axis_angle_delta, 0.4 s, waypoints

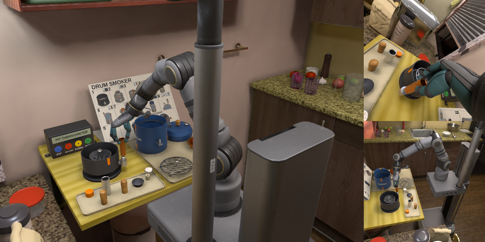R 488 117 152, 0 1 -100, 38 92 0, 14, tips 12 24 105, 21 50 106, 5 52 106. Base. Camera -489 519 718, 74 -52 -43, -57 -82 0

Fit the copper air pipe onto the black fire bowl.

position: 0.1 0.1 -1.3; rotation: 1.00 -0.04 0.02 0.6; gripper: 0.1; thumb: 0.2 1.3 -0.3; index: -0.2 -0.7 -0.2; middle: 0.0 -0.6 -0.2
base: 0.0 0.0 0.0
